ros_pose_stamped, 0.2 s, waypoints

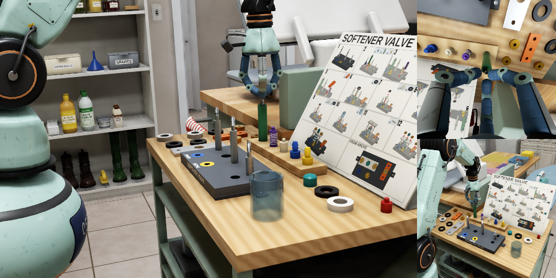R 496 196 139, 0 0 -100, 22 98 0, 11, tips 0 -18 144, 10 6 142, -10 6 142. Base. Camera 174 -890 340, 16 95 -26, 98 -19 -5
pose: {position: {x: 0.4961, y: 0.1956, z: 0.1393}, orientation: {x: 0.111, y: 0.994, z: -0.002, w: 0.000}}
gripper: {position: 0.0113}
thumb: {thumb_x: 0.0000, thumb_y: -0.0179, thumb_z: 0.1436}
index: {index_x: 0.0099, index_y: 0.0059, index_z: 0.1419}
middle: {middle_x: -0.0099, middle_y: 0.0060, middle_z: 0.1419}
base: {forward: 0.0000, left: 0.0000, turn_left: 0.000}

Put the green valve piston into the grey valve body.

pose: {position: {x: 0.4971, y: 0.1955, z: 0.1243}, orientation: {x: 0.111, y: 0.994, z: -0.002, w: 0.000}}
gripper: {position: 0.0319}
thumb: {thumb_x: 0.0000, thumb_y: -0.0243, thumb_z: 0.1467}
index: {index_x: 0.0209, index_y: 0.0118, index_z: 0.1462}
middle: {middle_x: -0.0209, middle_y: 0.0127, middle_z: 0.1462}
base: {forward: -0.0002, left: 0.0000, turn_left: 0.000}
